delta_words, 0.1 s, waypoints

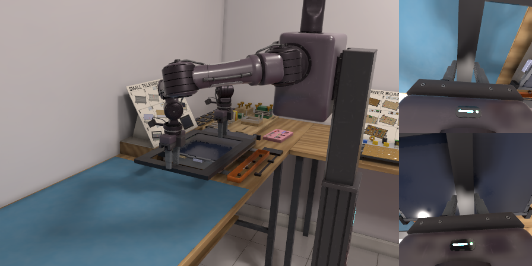R 126 526 1705, 0 100 -1, 46 1 89, 40. L -83 526 1310, 0 100 -1, 47 1 88, 40. Base. Camera 604, 1 29 96, 100 -3 0

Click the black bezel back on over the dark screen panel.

R right 17 down 1 away 49 tipaway 1 close 40 L right 17 away 49 tipaway 0 close 10 B500500500
